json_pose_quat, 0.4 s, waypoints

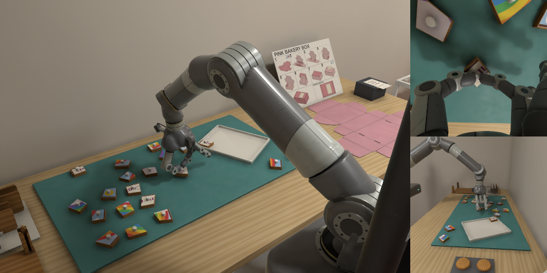R 706 25 42, 2 -11 -99, 20 -97 11, 5, tips 0 -17 158, 30 117 163, 0 11 160, -30 114 166. Base. Camera -216 596 806, 70 -51 -51, -59 -81 0
{"arm": {"position": [0.706, 0.025, 0.042], "rotation": [0.054, 0.994, 0.100, 0.007], "gripper": 0.005, "thumb": [0.000, -0.017, 0.158], "index": [0.030, 0.117, 0.163], "middle": [0.000, 0.011, 0.160], "ring": [-0.030, 0.114, 0.166]}, "base": [0.000, 0.000, 0.000]}

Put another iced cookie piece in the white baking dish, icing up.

{"arm": {"position": [0.719, -0.016, 0.082], "rotation": [0.049, 0.980, 0.194, 0.008], "gripper": 0.000, "thumb": [0.000, -0.011, 0.155], "index": [0.030, 0.105, 0.171], "middle": [0.000, 0.004, 0.156], "ring": [-0.030, 0.109, 0.169]}}
